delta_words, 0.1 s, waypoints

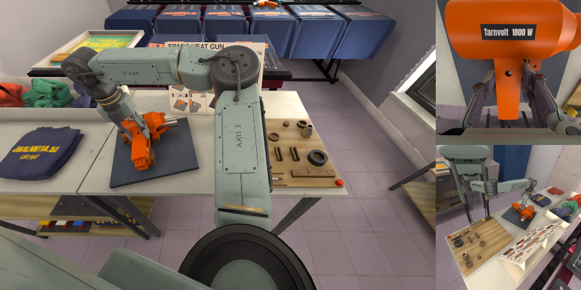R -283 436 417, 14 99 4, 95 -15 26, 43. Base. Head 20 50. Camera 535, 0 77 64, 100 0 0

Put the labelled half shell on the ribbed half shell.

R right 3 away 1 tipaway 0 close 5 B500500500 E503499
